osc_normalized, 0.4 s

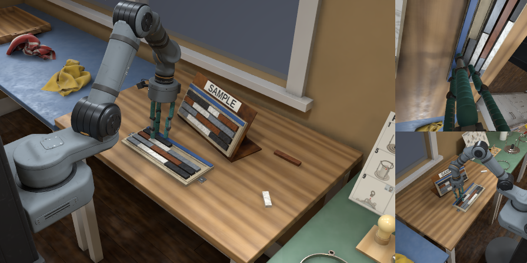R 516 90 35, -17 0 -99, -49 -87 8, 39. Base. Camera -255 -853 875, 59 57 -57, 70 -71 1

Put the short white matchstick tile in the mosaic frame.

[0.009, -0.086, 0.141, -0.003, -0.018, -0.042, 0.17, 0.000, 0.000, 0.000]
